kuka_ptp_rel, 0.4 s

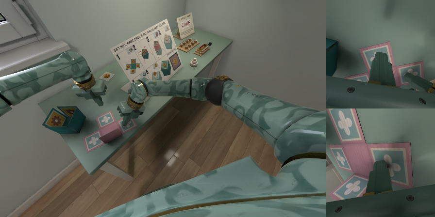R joints 71 13 -88 72 -102 64 -164, 477 64 815, -14 56 -81, 21 -79 -58, 0. L joints 89 22 -94 67 115 -96 61, 580 148 881, -2 -1 -100, -23 -97 1, 0. Torso joints 316. Base. Head -18 54. Camera 143 -23 1342, 55 -18 -81, -31 -95 0

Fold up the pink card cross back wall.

L: PTP_REL {A1 -6.23, A2 -4.94, A3 0.97, A4 -11.64, A5 -5.25, A6 5.78, A7 -8.41}
L: GRIP(0.3)
